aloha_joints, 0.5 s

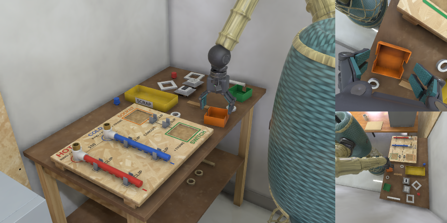R joints 144 34 9 136 -81 -34 -34, 502 -286 61, 0 -1 -100, 99 16 0, 105. Torso joints 615. Base. Camera 10 809 739, 48 -72 -50, -84 -54 -3
[2.513, 0.596, 0.152, 2.379, -1.415, -0.586, -0.595, 0.93, 0.615, 0.000, 0.000, 0.000]

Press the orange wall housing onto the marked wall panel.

[2.467, 0.575, 0.144, 2.373, -1.477, -0.549, -0.538, 0.93, 0.615, 0.000, 0.000, 0.000]
